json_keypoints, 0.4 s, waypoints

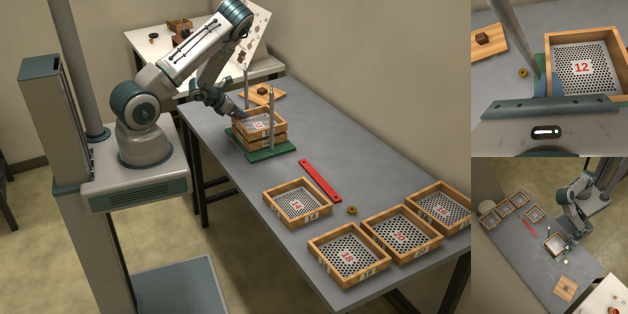R 455 319 98, 74 10 -66, 13 -99 0, 10. Base. Camera 57 -1076 950, 20 78 -59, 96 -28 -5
{"arm": {"points": [366.1, 307.0, 177.6, 453.5, 333.2, 98.3, 457.3, 303.9, 98.3]}, "base": [0.0, 0.0, 0.000]}

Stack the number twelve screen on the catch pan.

{"arm": {"points": [366.9, 308.6, 167.3, 455.2, 329.8, 88.2, 457.8, 309.9, 88.3]}}
